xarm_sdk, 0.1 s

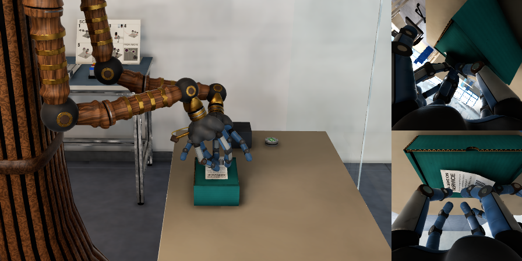R 560 -15 921, 42 0 -91, 64 71 29, 34, tips 0 -27 179, 26 0 179, 0 27 179, -27 0 179. L 544 53 909, 1 -82 -57, -1 57 -82, 0, tips 0 8 177, 116 0 177, 0 -7 178, -116 0 177. Base. Camera 518 -1684 1702, -3 93 -37, 100 3 0
right.set_servo_cartesian([559.9, -15.3, 920.8, 162.2, 17.5, 132.7])
right.set_gripper_position(147)
right.move_thumb(0.0, -26.6, 178.5)
right.move_index(26.1, 0.2, 178.5)
right.move_middle(0.0, 26.7, 178.5)
right.move_ring(-26.6, 0.0, 178.7)
left.set_servo_cartesian([544.1, 53.0, 908.8, -124.7, -0.3, -179.4])
left.set_gripper_position(0)
left.move_thumb(0.0, 7.8, 177.2)
left.move_index(116.4, 0.2, 176.7)
left.move_middle(0.0, -7.3, 177.8)
left.move_ring(-115.8, 0.2, 176.8)
base.move(0.0, 0.0, 0.0)

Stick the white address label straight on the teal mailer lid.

right.set_servo_cartesian([559.5, -9.5, 902.8, 161.9, 17.4, 132.8])
right.set_gripper_position(148)
right.move_thumb(0.0, -26.7, 178.6)
right.move_index(26.5, 0.1, 178.7)
right.move_middle(0.0, 27.1, 178.7)
right.move_ring(-26.4, 0.0, 178.8)
left.set_servo_cartesian([544.3, 54.5, 906.3, -124.9, -0.2, -179.3])
left.move_thumb(0.0, 1.0, 173.1)
left.move_index(116.4, 0.2, 176.6)
left.move_middle(0.0, 5.7, 169.7)
left.move_ring(-115.7, 0.2, 176.9)
